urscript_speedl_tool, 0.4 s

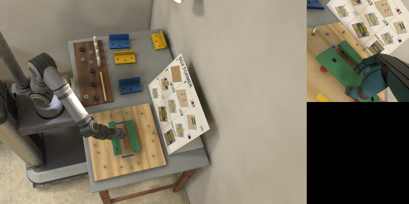R -66 1304 502, 0 100 0, 97 0 25, 32, tips 12 16 105, 20 60 105, 5 61 105. Base. Camera 1375, 8 88 47, 100 -9 0

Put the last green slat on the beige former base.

speedl(in_tool([0.004, 0.002, 0.002, 0.00, 0.00, 0.00]), a=5)
rq_move(201)
set_thumb([0.000, -0.003, 0.001])
set_index([-0.002, 0.003, 0.000])
set_middle([0.000, 0.000, 0.000])
set_base([0.000, 0.000, 0.000])
